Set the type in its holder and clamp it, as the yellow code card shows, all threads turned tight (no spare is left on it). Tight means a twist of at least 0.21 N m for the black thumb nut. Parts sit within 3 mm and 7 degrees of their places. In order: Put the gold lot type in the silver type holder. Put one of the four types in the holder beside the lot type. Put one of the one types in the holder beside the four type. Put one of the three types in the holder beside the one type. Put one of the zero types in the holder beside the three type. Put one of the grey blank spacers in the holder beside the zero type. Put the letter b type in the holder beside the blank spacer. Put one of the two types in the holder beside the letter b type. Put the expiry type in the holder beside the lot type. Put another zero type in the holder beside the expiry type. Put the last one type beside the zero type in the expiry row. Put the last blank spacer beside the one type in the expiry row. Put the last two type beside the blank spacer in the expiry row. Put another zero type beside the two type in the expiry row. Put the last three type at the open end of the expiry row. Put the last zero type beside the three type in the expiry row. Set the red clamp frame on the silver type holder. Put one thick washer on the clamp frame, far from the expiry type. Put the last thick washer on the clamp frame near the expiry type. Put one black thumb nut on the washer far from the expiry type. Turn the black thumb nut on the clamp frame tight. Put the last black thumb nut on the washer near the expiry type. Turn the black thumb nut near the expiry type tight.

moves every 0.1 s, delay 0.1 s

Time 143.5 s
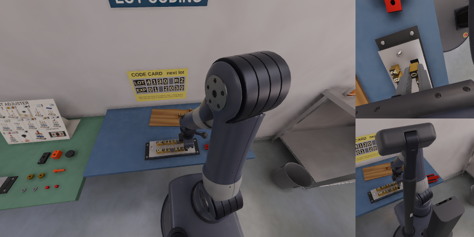C550 R516662331502600500511500401015e528530293 E494550

R501509500
R501508500
R501508500
R501509499
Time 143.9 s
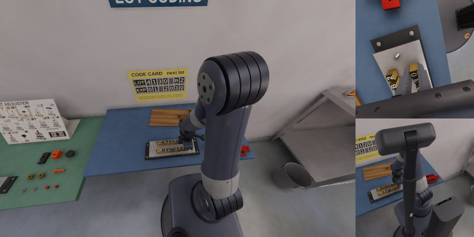C550 R516667331503600500511500401015e526532298 E494550

R501506499
hold
hold
R501501500500500500510
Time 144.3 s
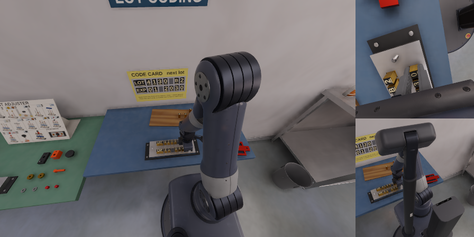C550 R516669331503600501511500401015e525533301 E494550

R501501500500500500509
hold
hold
hold
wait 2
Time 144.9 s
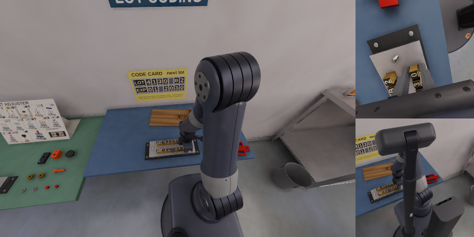C550 R516670331503600500511500401024e525533301 E494550

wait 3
R500491500
R501482500500500500540
R505479500500501500540
R512481500500501500540
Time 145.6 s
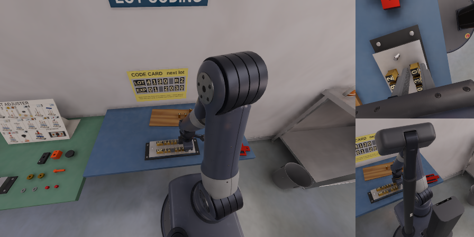C550 R516666331503600501511500401025e527531297 E494550

R529485501500502500540
R546488502500503501540
R557491503500504501540
R562493503500504501540
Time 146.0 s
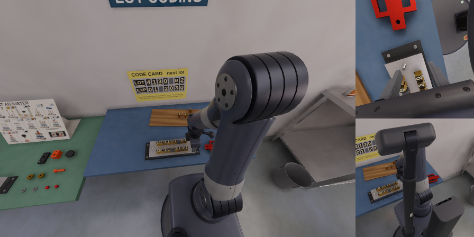C550 R528659332502600501508501400061e534528289 E494550

R565496503500504500540
R566499503500504500500
R565502504500504500500
R561504503500504500500
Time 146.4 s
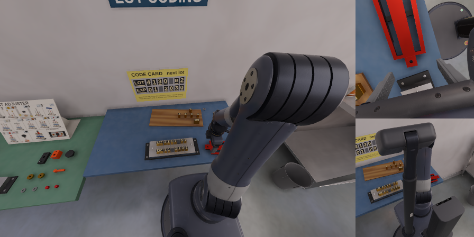C550 R555657333500600501502501400097e544528288 E494550

R548505502
R533504501500502500500
R516502501
R505501500
